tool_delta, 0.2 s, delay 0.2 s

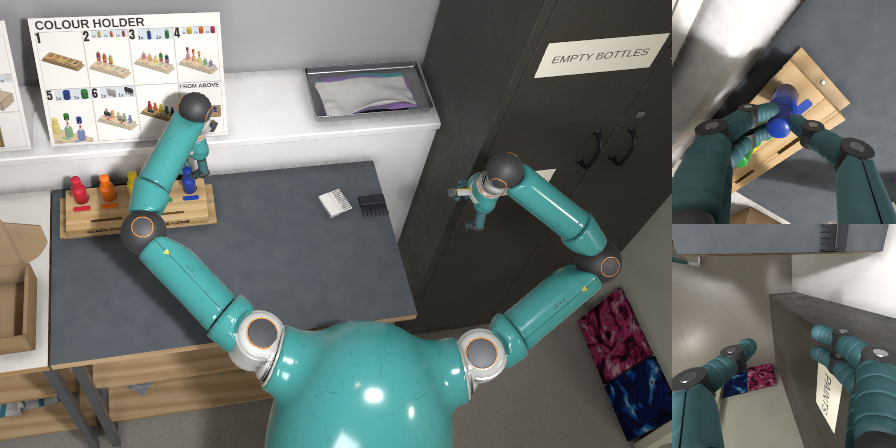R 445 1304 932, -6 97 25, -19 -26 95, 53, tips 0 -36 145, 12 34 147, -12 34 147. L -209 1414 1074, -12 99 1, 79 10 -61, 9, tips 0 12 143, 12 -13 145, -12 -16 146. Base. Camera 1526, 9 83 55, 99 -11 0

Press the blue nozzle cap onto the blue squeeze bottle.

R501501500500500500501t500501500i500500500m500500500 L499498497499499500491t500475486i500521491m500525489 B500500500
